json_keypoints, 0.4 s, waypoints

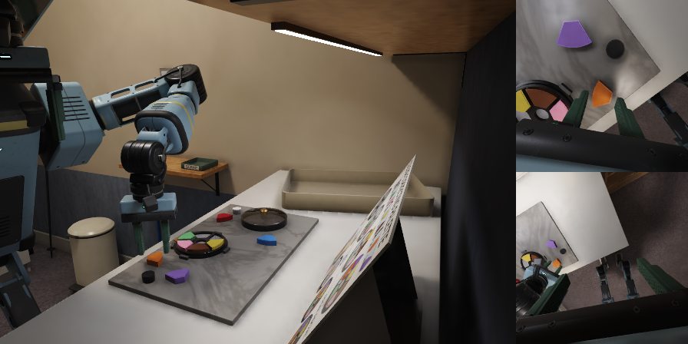R 463 27 1119, 0 0 -100, 0 -100 0, 110. L 393 277 828, 1 0 -100, -70 -72 -1, 44. Base. Camera 1040 -140 1200, -61 75 -26, 78 63 -1
{"right": {"points": [463.3, 27.2, 1239.5, 463.4, 92.2, 1119.5, 463.4, -37.8, 1119.5]}, "left": {"points": [391.0, 277.3, 947.6, 370.4, 254.5, 827.3, 414.8, 300.4, 827.9]}, "base": [0.0, 0.0, 0.000]}

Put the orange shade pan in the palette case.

{"right": {"points": [463.6, 27.2, 1239.3, 463.6, 92.2, 1119.4, 463.6, -37.8, 1119.3]}, "left": {"points": [391.7, 276.4, 932.0, 371.2, 253.3, 811.7, 415.0, 299.6, 812.3]}, "base": [-0.1, -0.1, 0.000]}
